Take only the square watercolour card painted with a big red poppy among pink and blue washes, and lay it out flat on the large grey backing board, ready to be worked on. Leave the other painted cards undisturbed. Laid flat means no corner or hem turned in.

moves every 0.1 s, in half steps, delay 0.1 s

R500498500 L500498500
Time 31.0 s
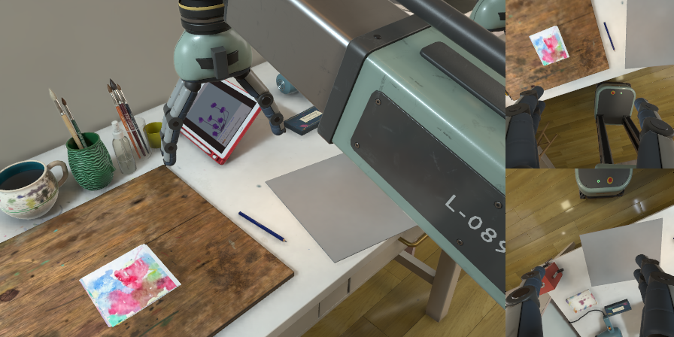C537 R594594428500600500405500470126t500425646i512574647m488574647e603538405 L485581370500600500595500530126t500575645i512426647m488426647e499528352

R510498499500502500500 L493504500500506500500
R524498495500506500500 L477514503500514500500
R544498488500508500500 L458528505500524500500
R562498485500510500500 L439542509500534500500
R566500483500510500500 L424556511500542500500
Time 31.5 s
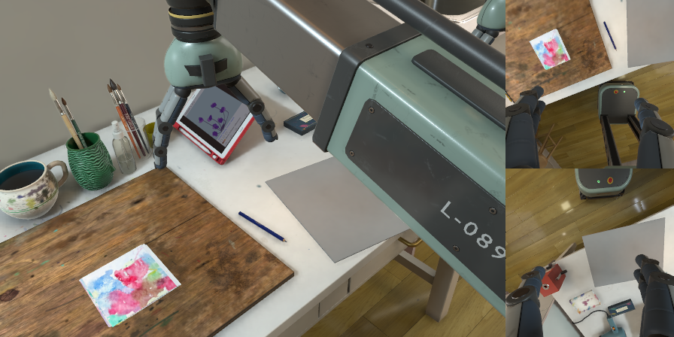C537 R598594427500600500404500473126t500425646i512574647m488574647e605538405 L481584371500600500598500522126t500575645i512426647m488426647e497529352

R562500485500510500500 L411568513500544500500
R543500490500508500500 L403576515502546501500
R524498495 L401582514502546501500
L401586514501546503500
R503498499 L404588514501546503500
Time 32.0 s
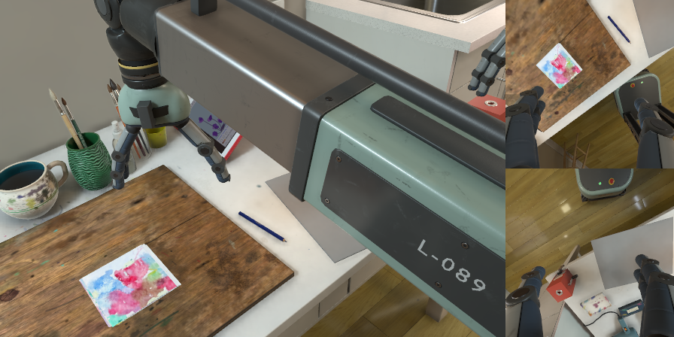C537 R608594425500600500402500478126t500425646i512574647m488574647e614539401 L462599374501600500600499490126t500575645i512426647m488426647e481540356

L410592512499546502500
L414596512500548500500
L420600511500548500500
L424606511502546501500
L434608510502546501500
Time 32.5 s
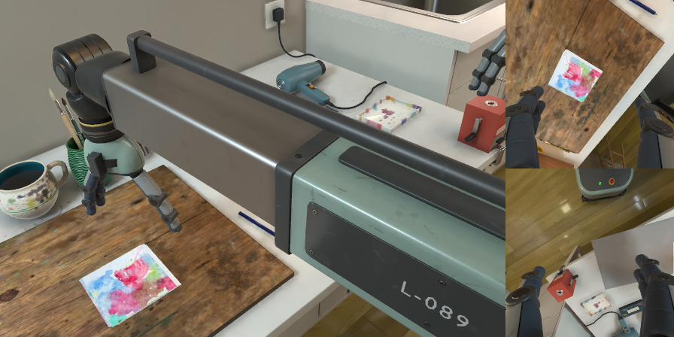C537 R608594425500600500402500478126t500425646i512574647m488574647e615539401 L444619377500600500591499458126t500575645i512426647m488426647e463556360

L445610507502546501500
L458604505501546503500
L473592503501546503500
L483572502501542503500
L493552500500536500500
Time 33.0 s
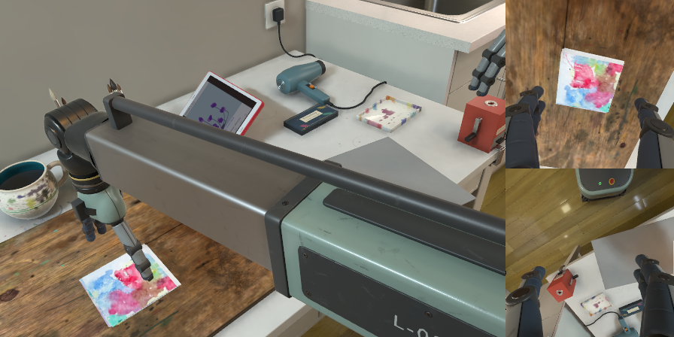C537 R608594425500600500402500478126t500425646i512574647m488574647e615539401 L434640378500600500572500431126t500575645i512426647m488426647e453575362

L497534501500524500500
L500516500500514500500
hold
hold
hold
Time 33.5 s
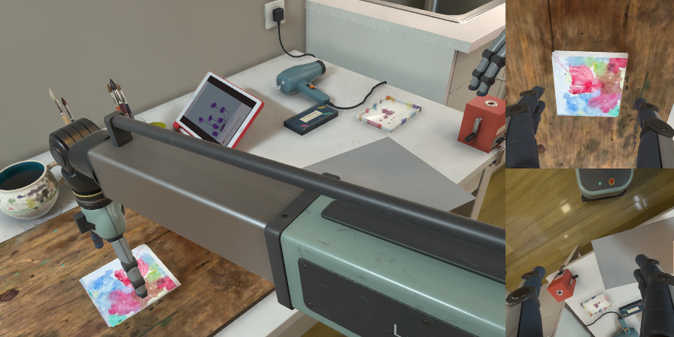C537 R608594425500600500402500478126t500425646i512574647m488574647e615539401 L433646378500600500561500421126t500575645i512426647m488426647e452582362

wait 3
R503496499 L502496501
hold
hold
L501496498
hold
hold
L500500500
L499512502
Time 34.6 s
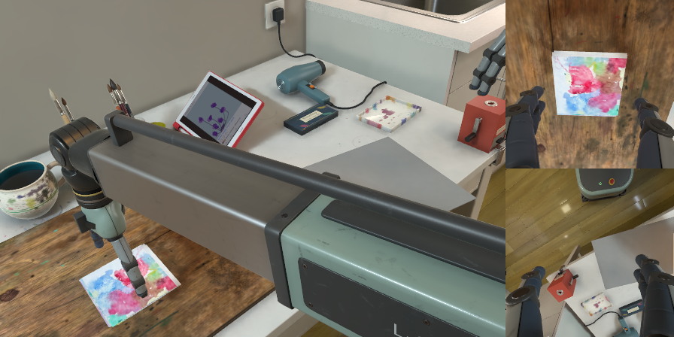C537 R608594425500600500402500478126t500425646i512574647m488574647e615538401 L433646378500600500561500421126t500575645i512426647m488426647e452581362

L500526504500498500500
L501540503
L501546503
L500546500500498500500
L500540500
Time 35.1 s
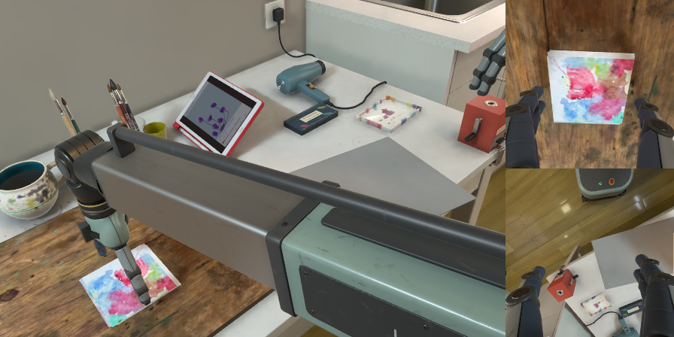C537 R608594425500600500402500478126t500425646i512574647m488574647e615538401 L433653379500600500562500422126t500575645i512426647m488426647e452586363

L500528500
L500516500
hold
hold
hold
L502498501t500488500i500512500m500512500
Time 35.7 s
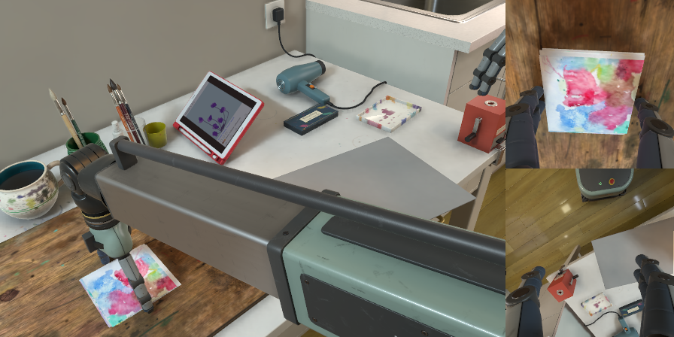C537 R608594425500600500402500478126t500425646i512574647m488574647e615538401 L433657379500600500563500422126t500575645i512426646m488426646e452591363

L502494501
Lt500488500i500512500m500512500
Lt500503500i500513500m500513500
Lt500502501i500502501m500502501
Lt500495502i500503501m500503501
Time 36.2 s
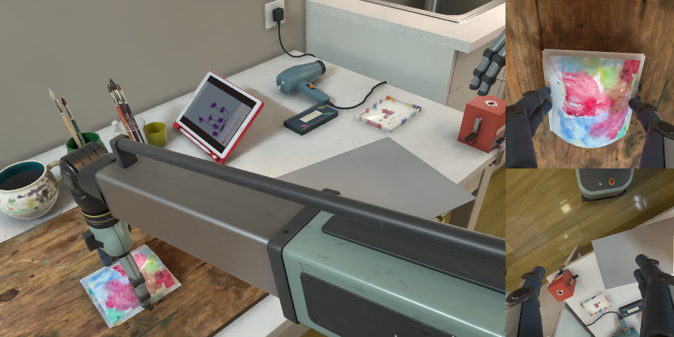C537 R608594425500600500402500478126t500425646i512574647m488574647e615538401 L433657379500600500563500422112t500567645i512438646m488438646e452591363

Lt500491502i500502501m500502501
Lt500492501
L500500500
Lt500495500i500503500m500503500
Li500504500m500504500
Lt500496500
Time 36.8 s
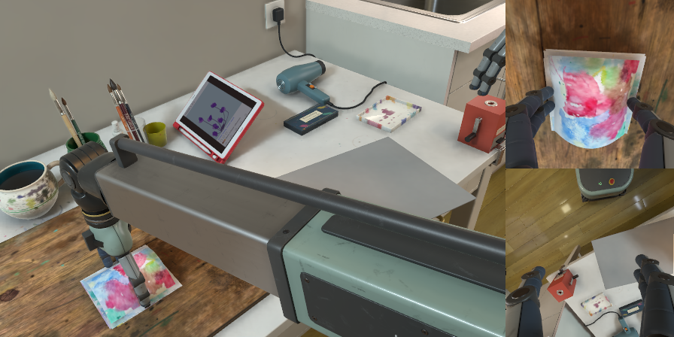C537 R608594425500600500402500478126t500425646i512574647m488574647e615538401 L433657379500600500563500422105t500563646i512441647m488441647e452591363

Lt500496501i500504501m500504501
Lt500495501i500504501m500504501
hold
hold
Li500504500m500504500
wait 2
Lt500495500i500505500m500505500
hold
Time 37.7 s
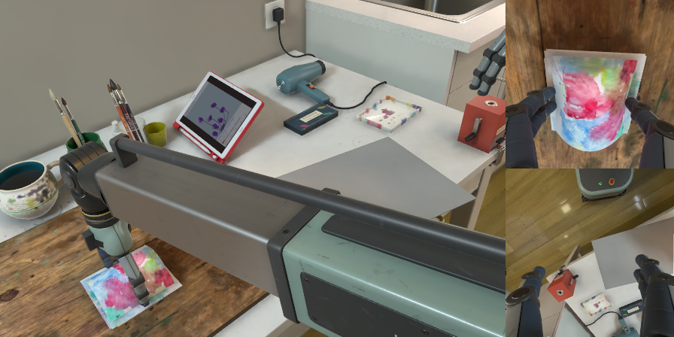C537 R608594425500600500402500478126t500425646i512574647m488574647e615538401 L433656379500600500563500422101t500561646i512443647m488443647e452591363

Lt500495500
Li500505500m500505500
Lt500496500
Lt500496500
Lt500495501i500505501m500505501
hold
Lt500495500
Lt500496500i500505500m500505500
hold
L501500498t500497500
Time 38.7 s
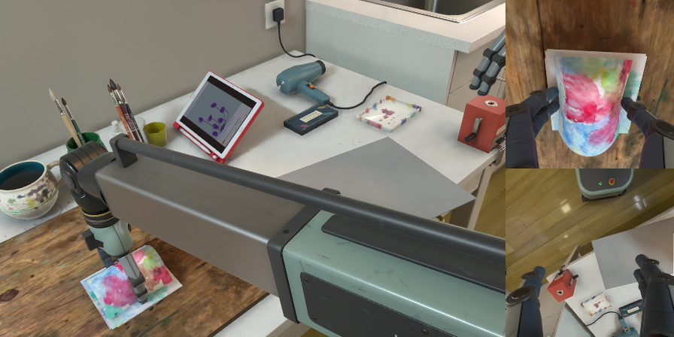C537 R608594425500600500402500478126t500425646i512574647m488574647e615538401 L433656379500600500563501422089t500554646i512449647m488449647e452591363

Lt500496500i500505500m500505500
Lt500497500i500504500m500504500
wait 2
L500496500t500499500
L500494500
L500486500
L502478501
L507468504
L515460506
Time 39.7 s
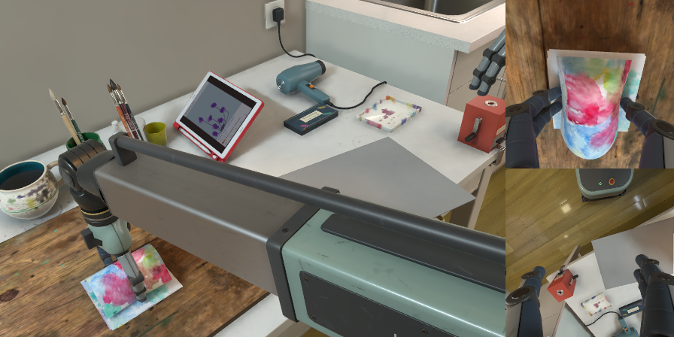C537 R608594425500600500402500478126t500425646i512574647m488574647e615538401 L433655379500600500563500422084t500553646i512452646m488452646e452589363

L530454515
L549452524500502500500
L572454535500504500500
L590458543500506500500
L604464552500506500500
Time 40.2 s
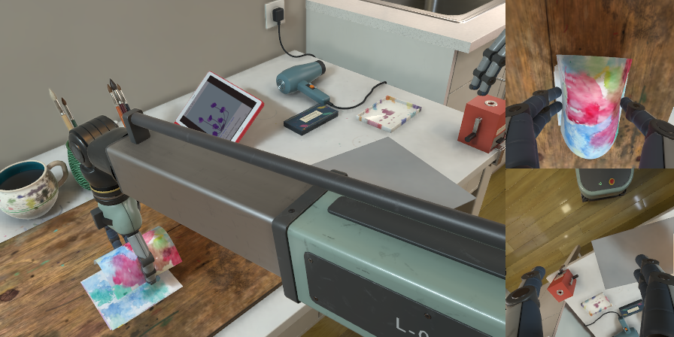C537 R608594425500600500402500478126t500425646i512574647m488574647e615538401 L440646382500600500562500421084t500553646i512452646m488452646e458582365

L613468557500506500500
L618474560500508500500
L623478560
L623482560500508500500
L624486561501508498500
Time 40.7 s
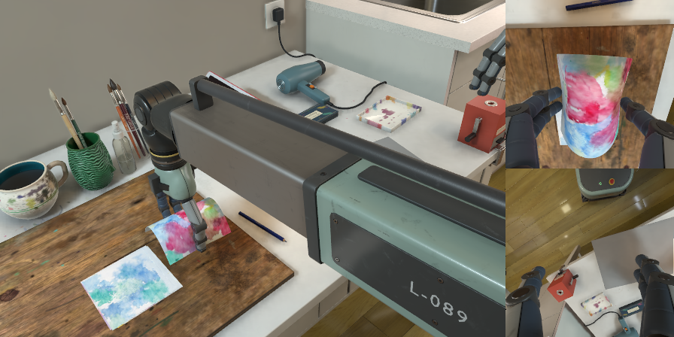C537 R608594425500600500402500478126t500425646i512574647m488574647e615538401 L462640394499600500558501419084t500553646i512452646m488452646e479577374

L623490560501508498500
L624494561499506497500
L624496561498506499500
L624498561500506500500
L623500560500508500500
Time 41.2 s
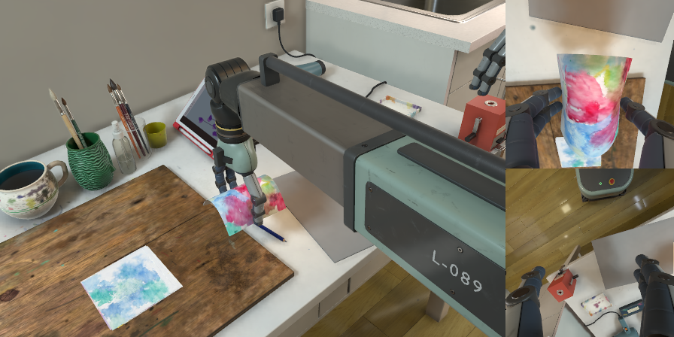C537 R608594425500600500402500478126t500425646i512574647m488574647e615538401 L488639406500600500554500416084t500553646i512452646m488452646e500575385

L623504560501508498500
L623508560501508498500
L623512560501506498500
L623514560500506500500
L623518560500508500500
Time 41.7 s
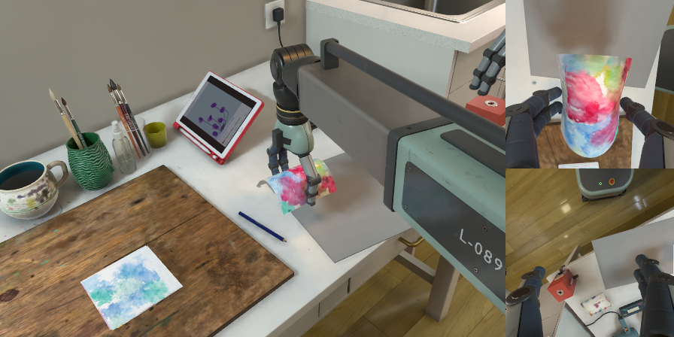C537 R608594425500600500402500478126t500425646i512574647m488574647e615538401 L513640419500600500550500413084t500553646i512452646m488452646e521576395

L621524559500508500500
L619530558501508498500
L611536556
L602542551501504498500
L584548542
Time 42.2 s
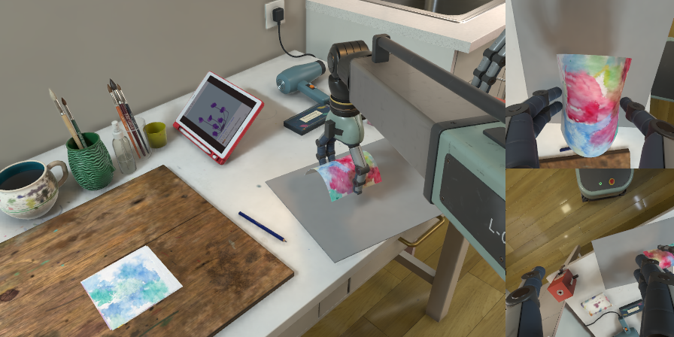C537 R608594425500600500402500478126t500425646i512574647m488574647e615538401 L538645431500600500545500411084t500553646i512452646m488452646e542581407

L569550533500502500500
L547550523
L531546514
L515534506
L508522502
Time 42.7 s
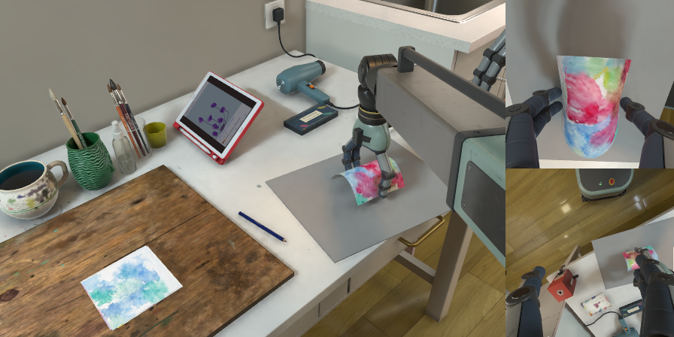C537 R608594425500600500402500478126t500425646i512574647m488574647e615538401 L551656438500600499544500410084t500553646i512452646m488452646e553590414

L502512501
hold
hold
hold
hold
hold
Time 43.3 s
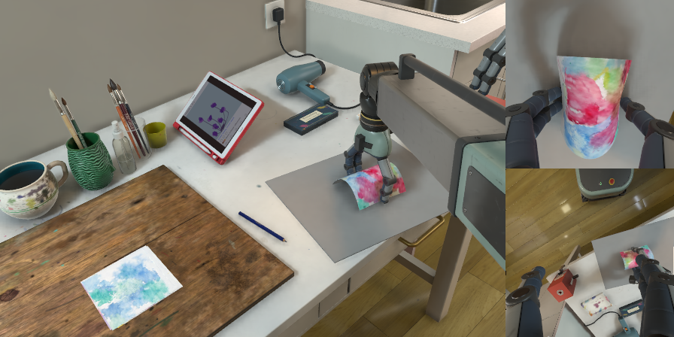C537 R608594425500600500402500478126t500425646i512574647m488574647e615538401 L552659438500600500544500410084t500553646i512452646m488452646e554593414

hold
L498498499
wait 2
Lt500501501i500499501m500499501
Lt500510502i500489502m500489502
Lt500516501i500478501m500478501
Lt500516500i500477499m500478499
Lt500511499i500482498m500483498
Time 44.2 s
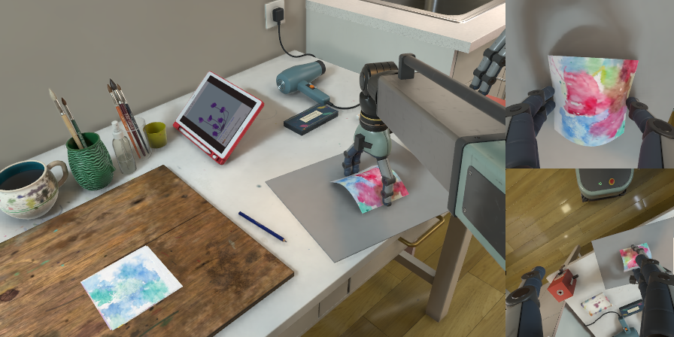C537 R608594425500600500402500478126t500425646i512574647m488574647e615538401 L552659438500600500544500410113t500566647i512436648m488436648e554593414

Lt500510498i500492498m500492498
Lt500506498i500498499m500498499
Lt500501499i500502500m500501500
hold
hold
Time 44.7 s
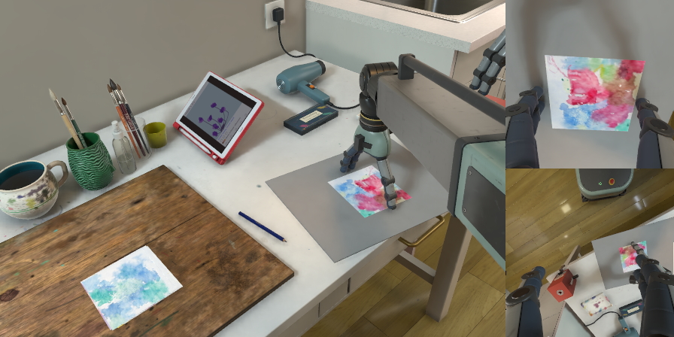C537 R608594425500600500402500478126t500425646i512574647m488574647e615538401 L552659438500600500544500410126t500575645i512426646m488425646e554593414

hold
L501496498
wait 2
L500492500
L498482499
L499464497
L499446495
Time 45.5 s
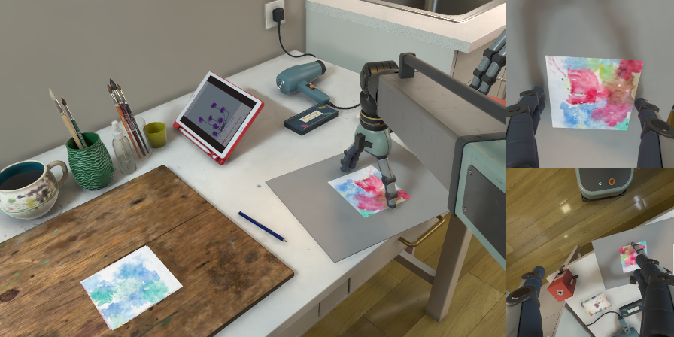C537 R608594425500600500402500478126t500425646i512574647m488574647e615538401 L552658438500600500544500410126t500575645i512426646m488425646e554592414

L501424487
L501404478
L503398467
L503406460
L504424458
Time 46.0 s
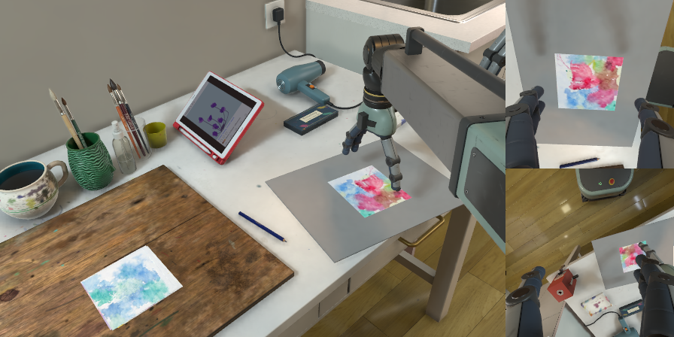C537 R608594425500600500402500478126t500425646i512574647m488574647e615538401 L552643435500600500544500410126t500575645i512426646m488425646e554579410

L502444462
L502462473
hold
hold
hold
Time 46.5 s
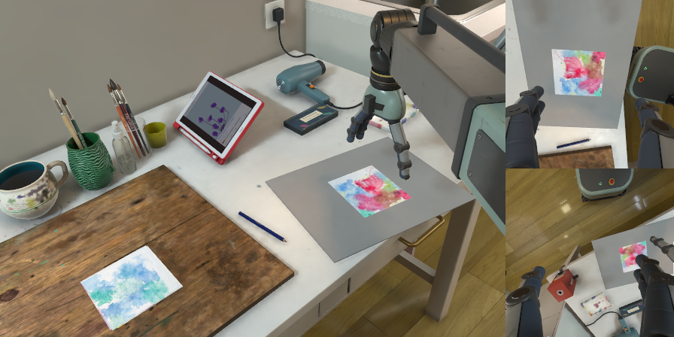C537 R608594425500600500402500478126t500425646i512574647m488574647e615538401 L553632428500600500544500410126t500575645i512426646m488425646e554569404

hold
hold
hold
hold
hold
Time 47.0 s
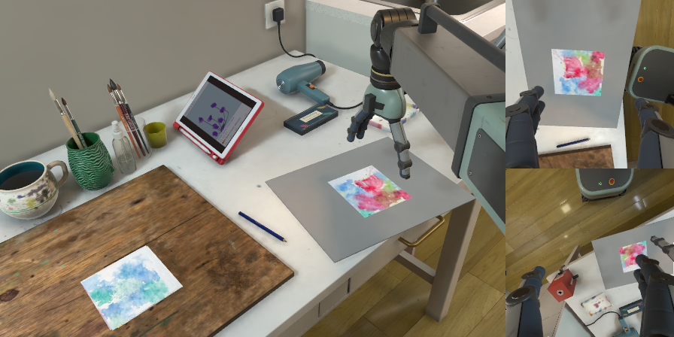C537 R608594425500600500402500478126t500425646i512574647m488574647e615538401 L553631428500600500544500410126t500575645i512426646m488425646e554569404

hold
hold
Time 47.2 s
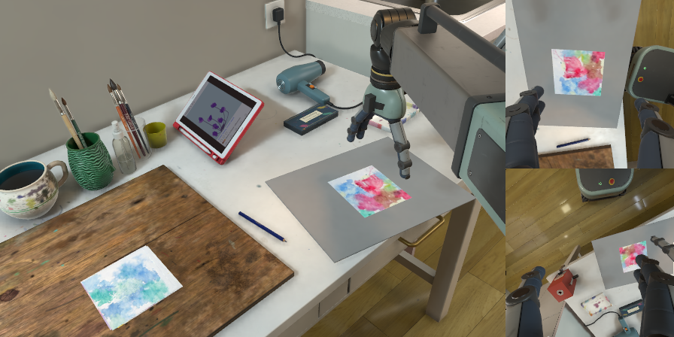C537 R608594425500600500402500478126t500425646i512574647m488574647e615538401 L553631428500600500544500410126t500575645i512426646m488425646e554569404

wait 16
L499498497
done
